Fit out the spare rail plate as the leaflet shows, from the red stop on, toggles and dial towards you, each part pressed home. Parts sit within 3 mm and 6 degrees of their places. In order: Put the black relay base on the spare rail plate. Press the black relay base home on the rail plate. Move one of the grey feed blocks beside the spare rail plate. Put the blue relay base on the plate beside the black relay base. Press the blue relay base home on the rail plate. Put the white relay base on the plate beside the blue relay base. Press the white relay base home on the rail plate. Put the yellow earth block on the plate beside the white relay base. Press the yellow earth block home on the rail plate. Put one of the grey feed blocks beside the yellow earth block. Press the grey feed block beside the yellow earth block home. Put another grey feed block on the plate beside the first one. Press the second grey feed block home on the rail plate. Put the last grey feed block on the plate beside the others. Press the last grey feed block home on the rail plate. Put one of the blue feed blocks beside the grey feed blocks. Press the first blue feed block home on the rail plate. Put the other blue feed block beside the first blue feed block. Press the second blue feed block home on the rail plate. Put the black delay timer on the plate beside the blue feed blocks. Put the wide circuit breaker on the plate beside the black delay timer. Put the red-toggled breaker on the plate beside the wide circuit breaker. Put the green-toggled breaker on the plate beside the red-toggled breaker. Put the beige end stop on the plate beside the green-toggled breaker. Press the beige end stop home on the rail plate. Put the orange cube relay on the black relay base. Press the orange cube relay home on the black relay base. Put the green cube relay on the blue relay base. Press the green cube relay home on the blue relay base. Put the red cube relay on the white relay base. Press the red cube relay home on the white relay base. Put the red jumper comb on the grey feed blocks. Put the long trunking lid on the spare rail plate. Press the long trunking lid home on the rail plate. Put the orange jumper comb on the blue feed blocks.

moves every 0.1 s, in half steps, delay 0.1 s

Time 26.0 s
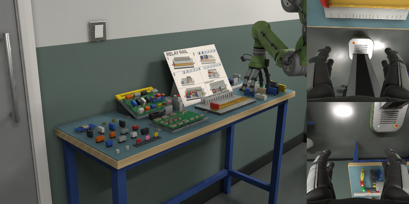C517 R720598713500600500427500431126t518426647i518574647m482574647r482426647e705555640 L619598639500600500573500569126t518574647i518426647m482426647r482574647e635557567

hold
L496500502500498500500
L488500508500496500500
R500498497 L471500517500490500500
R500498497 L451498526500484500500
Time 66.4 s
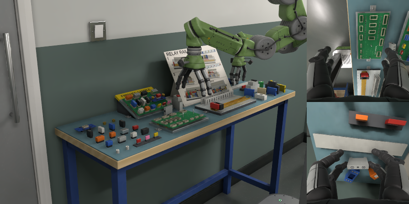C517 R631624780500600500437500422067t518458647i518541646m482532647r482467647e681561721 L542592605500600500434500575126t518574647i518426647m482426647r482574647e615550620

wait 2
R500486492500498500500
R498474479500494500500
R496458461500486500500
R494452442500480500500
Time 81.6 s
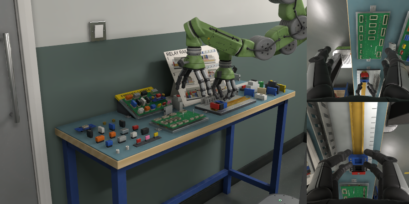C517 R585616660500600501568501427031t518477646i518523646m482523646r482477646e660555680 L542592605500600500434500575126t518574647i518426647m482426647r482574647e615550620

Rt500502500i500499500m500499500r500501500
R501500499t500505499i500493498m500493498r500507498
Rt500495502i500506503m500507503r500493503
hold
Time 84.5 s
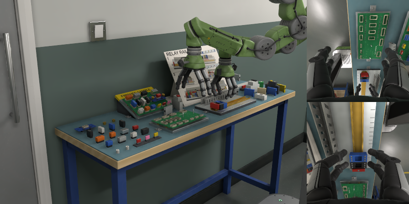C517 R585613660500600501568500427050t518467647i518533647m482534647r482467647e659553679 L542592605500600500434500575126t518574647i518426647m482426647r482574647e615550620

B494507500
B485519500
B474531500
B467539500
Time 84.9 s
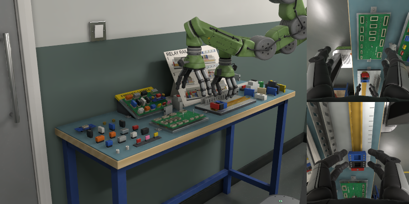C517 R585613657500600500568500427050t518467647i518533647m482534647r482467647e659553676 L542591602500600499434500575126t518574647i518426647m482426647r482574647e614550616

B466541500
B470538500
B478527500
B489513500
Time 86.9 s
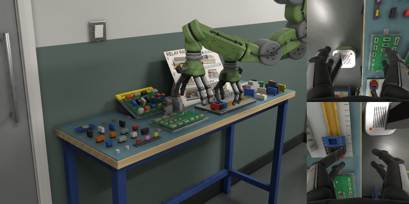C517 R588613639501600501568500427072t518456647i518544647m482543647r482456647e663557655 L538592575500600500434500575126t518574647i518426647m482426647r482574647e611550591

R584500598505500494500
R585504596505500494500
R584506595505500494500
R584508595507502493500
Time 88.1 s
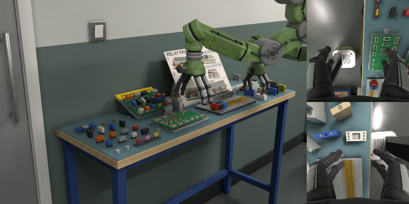C517 R637617696511599510568499427074t518455647i518545647m482545647r482455647e702561663 L538592576500600500434500575126t518574647i518426647m482426647r482574647e611550591

R515502517
hold
hold
R503500500500500500500
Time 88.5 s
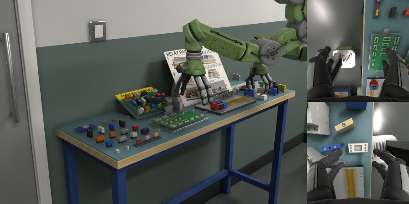C517 R641617701513599512568500426074t518455647i518545647m482545647r482455647e703561663 L538592576500600500434500575126t518574647i518426647m482426647r482574647e611550591

hold
R501508499
R500516497
R500526497
R501530499
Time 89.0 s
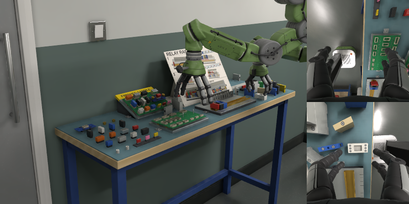C517 R640620701513599512568500426074t518455647i518545647m482545647r482455647e703562663 L538592576500600500434500575126t518574647i518426647m482426647r482574647e611550591

R503532500
R503528500
R503520500
R501512499
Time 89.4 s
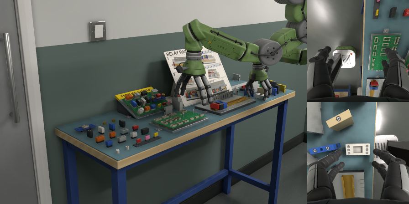C517 R640626701513598512568500426074t518455647i518545647m482545647r482455647e703564663 L538592576500600500434500575126t518574647i518426647m482426647r482574647e611550591

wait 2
R503500500
hold
Rt500511500i500491500
Rt500512500i500488500
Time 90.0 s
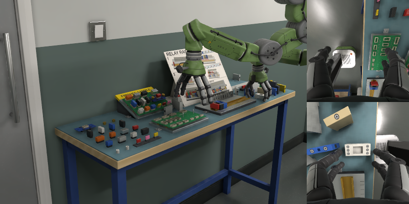C517 R640627700513598512568500426074t518455647i518545647m482545647r482455647e703564663 L538592576500600500434500575126t518574647i518426647m482426647r482574647e611550591

hold
hold
Rt500504499i500493499
Rt500506499i500490499
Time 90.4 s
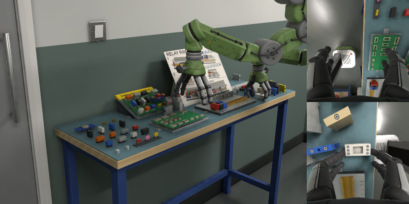C517 R640627700513599512568500426055t518465647i518536647m482545647r482455647e703564663 L538592576500600500434500575126t518574647i518426647m482426647r482574647e611550591

Rt500508499i500488498
Rt500510499i500486498
Rt500512498i500485497
Rt500512497
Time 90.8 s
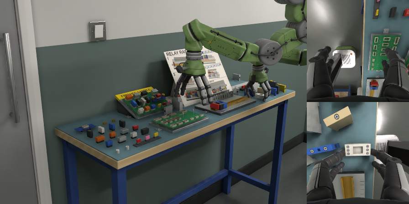C517 R640627700513599512568500426053t518466647i518535647m482545647r482455647e703564663 L538592576500600500434500575126t518574647i518426647m482426647r482574647e611550591

hold
hold
R501486499
R498470496
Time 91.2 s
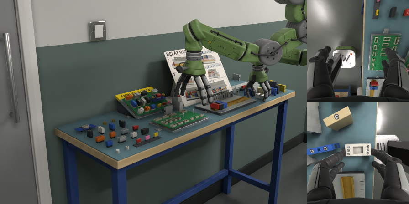C517 R640627700513599512568500426053t518467647i518536647m482545647r482455647e703564663 L538592576500600500434500575126t518574647i518426647m482426647r482574647e611550591

R483452486
R465442473
R442452457
R425474443
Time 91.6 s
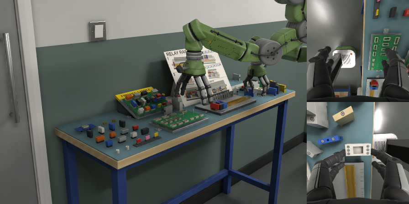C517 R635617697512599512568500426053t518467647i518536647m482545647r482455647e701562664 L538592576500600500434500575126t518574647i518426647m482426647r482574647e611550591

R410490432499498499500
R404496429
R403498428
R404500427
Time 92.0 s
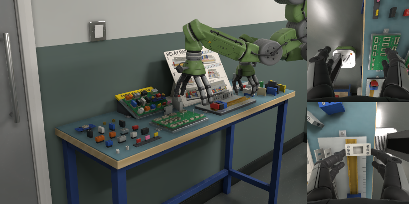C517 R617615683514598512568499427053t518467647i518536647m482545647r482455647e687561666 L538592576500600500434500575126t518574647i518426647m482426647r482574647e611550591

R404500427
R406498428
R409498431500498503500
R416500435
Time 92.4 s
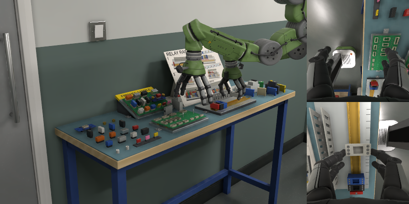C517 R597615668514598512568499427053t518467647i518536647m482545647r482455647e668558663 L538592576500600500434500575126t518574647i518426647m482426647r482574647e611550591

R433508448
R452516463
R474520481
R491518492
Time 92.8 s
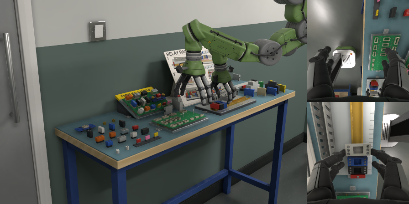C517 R583618658514598513569500428053t518467647i518536647m482545647r482455647e653553658 L538592576500600500434500575126t518574647i518426647m482426647r482574647e611550591

R501512499
hold
R503500503
hold
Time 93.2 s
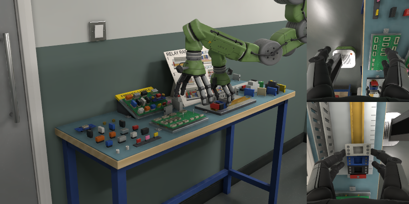C517 R583620657513598512569500428053t518467647i518536647m482545647r482455647e651553658 L538592576500600500434500575126t518574647i518426647m482426647r482574647e611550591

hold
hold
R500502497500502500500
R496506496503502500500
R497508497503502500500
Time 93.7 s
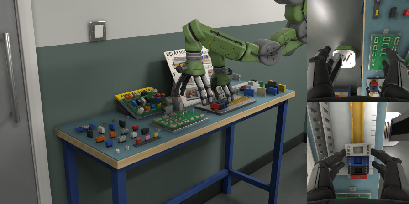C517 R583620657513598512569500427053t518467647i518536647m482545647r482455647e651553658 L538592576500600500434500575126t518574647i518426647m482426647r482574647e611550591

R499508499
R503506500
R503504500
R504504501
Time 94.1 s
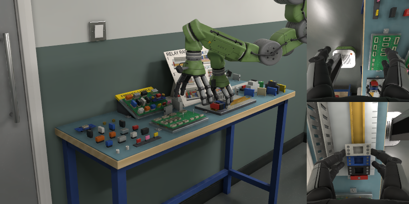C517 R582622657513598513568501427053t518467646i518536647m482545647r482455647e650552657 L538592576500600500434500575126t518574647i518426647m482426647r482574647e611550591

hold
R503502500
hold
hold
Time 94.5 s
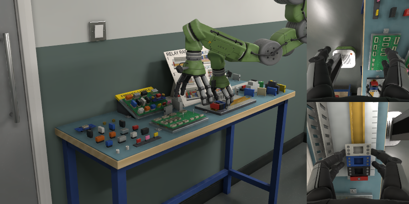C517 R582623657513598513568501427053t518467646i518536647m482545647r482455647e650552657 L538592576500600500434500575126t518574647i518426647m482426647r482574647e611550591

hold
Rt500483500i500513500
Rt500477499i500515500
Rt500475499i500515500
Rt500494499i500506499
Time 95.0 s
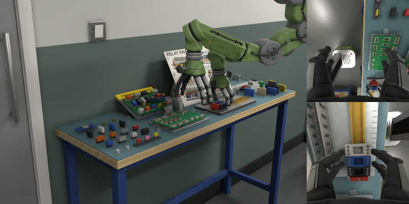C517 R582623657513598513568501427074t518454647i518544647m482545647r482455647e650553657 L538592576500600500434500575126t518574647i518426647m482426647r482574647e611550591

Rt500507501i500498500
Rt500511501i500495500
Rt500508501i500495500
Rt500504500
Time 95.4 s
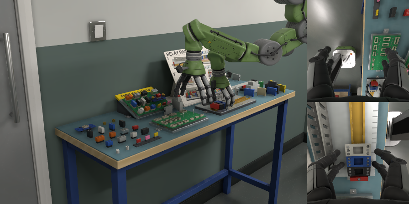C517 R582623657513598513568501427080t518452647i518547647m482545647r482455647e650553657 L538592576500600500434500575126t518574647i518426647m482426647r482574647e611550591

hold
hold
hold
R503466500t500502500i500497500m500498500r500503500
R503440500t500508500i500492500m500492500r500508500
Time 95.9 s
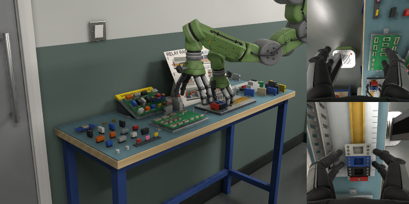C517 R582623657513598513568501427073t518456647i518545647m482545647r482455647e650553657 L538592576500600500434500575126t518574647i518426647m482426647r482574647e611550591

R504450501t500512500i500488500m500488500r500512500
R509482505499500501500t500512500i500488500m500488500r500512500
R513498509t500512500i500488500m500488500r500512500
R516498512497500503500t500511500i500488500m500488500r500512500
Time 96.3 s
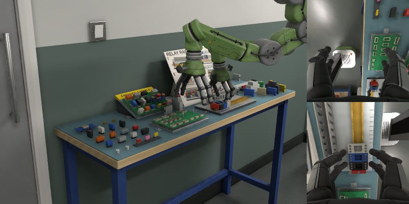C517 R582615657513598513568501427051t518467647i518534647m482535647r482466647e651552658 L538592576500600500434500575126t518574647i518426647m482426647r482574647e611550591

R520500514496500504500t500504499i500494499m500494499r500506499
R520500516496500504500t500512496i500482494m500481494r500518494
R522500518496500504500t500502500i500497500m500496500r500503500
R522500518496500504500t500508498i500489497m500488497r500512497
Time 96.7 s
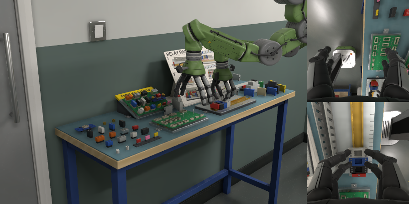C517 R585615660510599510568501427027t518478645i518521645m482522645r482478645e656554660 L538592576500600500434500575126t518574647i518426647m482426647r482574647e611550591

R522500515494500503500t500496502i500506503m500505503r500495503
R519500512494500503500i500505502m500505502
R513498509497500503500t500496502
R510500507
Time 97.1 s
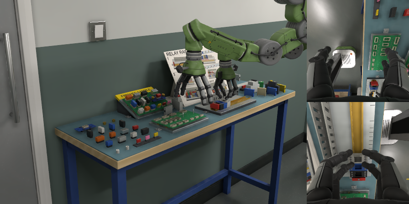C517 R589615663507600507568500427024t518479646i518519646m482519646r482481646e662557662 L538592576500600500434500575126t518574647i518426647m482426647r482574647e611550591

R506502503m500501500r500499500
R504508501
R503516500499500501500
R503522500
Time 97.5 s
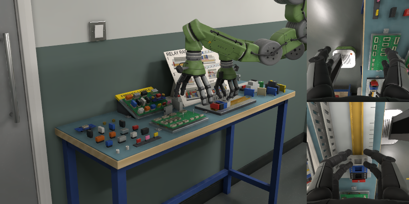C517 R590616664507600507568500427027t518478647i518522647m482522647r482478647e663558662 L538592576500600500434500575126t518574647i518426647m482426647r482574647e611550591

R504524498 L503498500
R506532500
R507538498r500499501
R506542500
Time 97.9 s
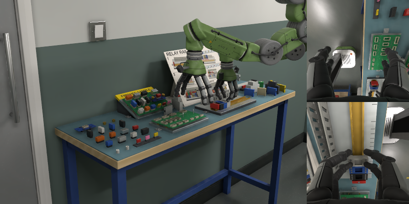C517 R590618664504600505568501427027t518478647i518522647m482523645r482479645e663559662 L539591576499600500434500575126t518574647i518426647m482426647r482574647e611550591

R506542500503500494500r500499502
R506542500m500499503
Rm500498504
Rr500498504
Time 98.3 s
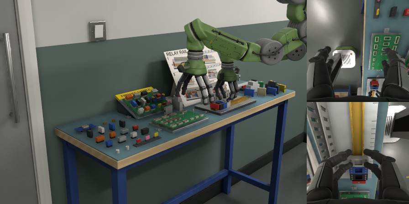C517 R590618664503600504568501427027t518478647i518522647m482523644r482479645e664559663 L539591576499600500434499575126t518574647i518426647m482426647r482574647e611550591

R507538498t500496500i500504500m500502505r500494504
R504516498t500490500i500510500m500509505r500487504
R504494501t500486500i500515500m500518504r500478503
R510480510t500486500i500515500m500527503r500472502
R523468519m500527501r500475500
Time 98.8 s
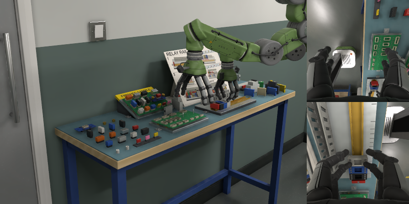C517 R590617664504600505568500427045t518469647i518530647m482525647r482472647e664559663 L539592576500600500434500575126t518574647i518426647m482426647r482574647e611550591

R545452537500502500500m500509499r500496499
R568446556499502501500m500497498r500506499
R583460572497502503500m500493498r500508499
R589482581497502503500r500505499
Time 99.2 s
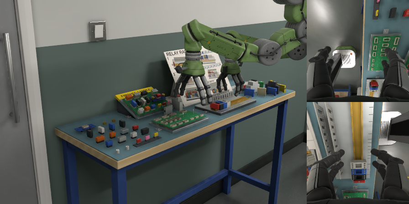C517 R597609671505600505568500426064t518460647i518540647m482546648r482455648e671558665 L538592576500600500434500575126t518574647i518426647m482426647r482574647e611550591

R592496586499504501500
R590500585499504501500m500499500
R592500586497504503500
R595500586
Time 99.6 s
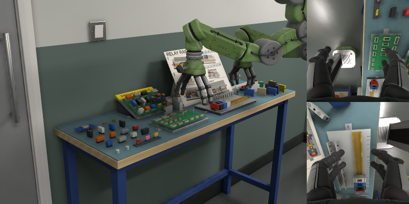C517 R615607688502600503566500425064t518460647i518540647m482541647r482459647e687560667 L538592576500600500434500575126t518574647i518426647m482426647r482574647e611550591

R596500585499502501500
R596502585499502501500
R596500585497504503500
R597500583497504503500
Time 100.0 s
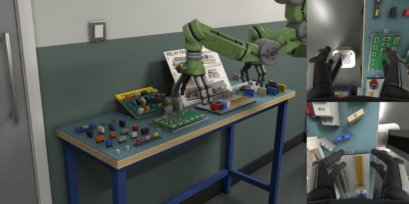C517 R634607705500600500565500424064t518460647i518540647m482541647r482459647e698560666 L538592576500600500434500575126t518574647i518426647m482426647r482574647e611550591

R597500583499502501500
R597500580499502501500e507484496 Le500502500
R601500576499504501500
R604500573497504503500
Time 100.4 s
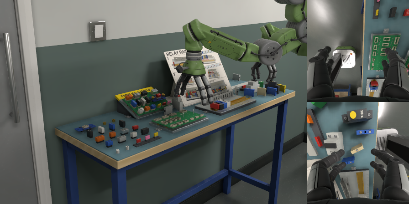C517 R653607722497600497563500422064t518460647i518540647m482541647r482459647e702559664 L538592576500600500434500575126t518574647i518426647m482426647r482574647e611550591

R608506572
R608510569500502503500
R601524559500504503500
R589536548499504501500
